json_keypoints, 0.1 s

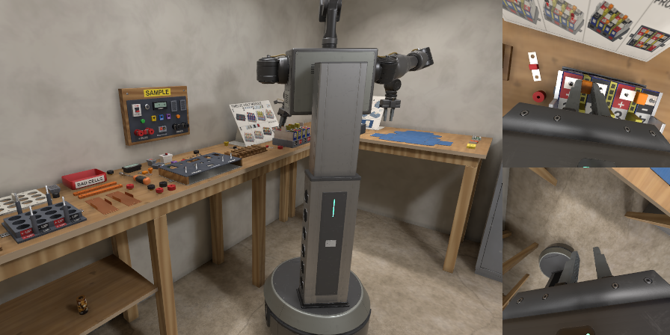R 527 -543 1033, 0 0 -100, -3 -100 0, 27. L 682 104 978, 21 23 -95, 74 -67 0, 19. Base. Camera -1331 404 1321, 95 -4 -30, -5 -100 0
{"right": {"points": [526.8, -543.3, 1152.6, 527.7, -519.7, 1032.6, 526.4, -566.6, 1032.5]}, "left": {"points": [657.0, 77.1, 1091.8, 696.0, 91.3, 977.6, 667.3, 117.4, 977.6]}, "base": [0.0, 0.0, 0.000]}

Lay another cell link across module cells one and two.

{"right": {"points": [526.6, -543.4, 1152.6, 527.5, -519.9, 1032.7, 526.2, -566.7, 1032.6]}, "left": {"points": [657.3, 77.0, 1088.2, 689.7, 97.2, 974.0, 674.6, 111.0, 974.0]}}
